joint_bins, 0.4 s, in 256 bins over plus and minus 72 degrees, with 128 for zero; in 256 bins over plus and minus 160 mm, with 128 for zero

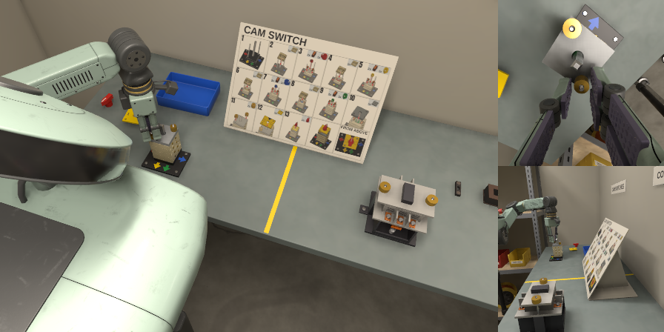R joints -93 111 69 127 61 93 15, 541 134 129, 0 0 -100, -81 -59 0, 21. Torso joints 580. Base. Camera -18 -299 885, 57 17 -80, 32 -95 2

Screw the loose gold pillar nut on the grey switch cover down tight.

129 125 126 128 129 131 108 23 127 128 128 128
